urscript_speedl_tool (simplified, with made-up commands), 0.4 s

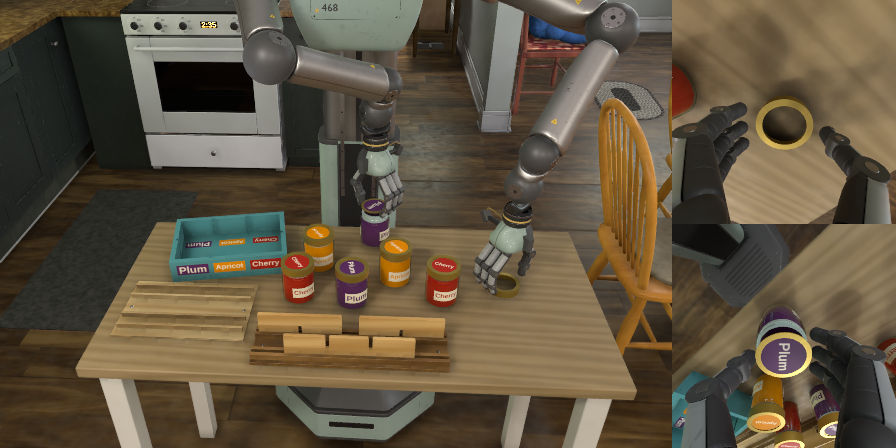R 83 790 1289, 1 100 -8, 78 -6 -63, 62, tips 0 -41 145, 23 37 147, 0 39 147, -23 38 147. L 365 869 1100, -3 100 -1, 89 3 46, 83, tips 0 51 145, 23 -50 147, 0 -50 147, -23 -49 146. Base. Camera 1703, -1 55 84, 100 2 0

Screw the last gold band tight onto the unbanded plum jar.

right: speedl(in_tool([0.007, -0.003, 0.025, -0.01, -0.02, 0.00]), a=5)
right: rq_move(128)
right: set_thumb([0.000, -0.005, 0.000])
right: set_index([0.000, 0.000, 0.000])
right: set_middle([0.000, 0.005, 0.000])
right: set_ring([0.000, 0.000, 0.000])
left: speedl(in_tool([0.000, -0.001, 0.027, 0.00, 0.00, 0.00]), a=5)
left: rq_move(141)
left: set_thumb([0.000, -0.022, 0.000])
left: set_index([0.000, 0.036, 0.000])
left: set_middle([0.000, 0.037, 0.000])
left: set_ring([0.000, 0.034, 0.000])
set_base([0.000, 0.000, 0.000])
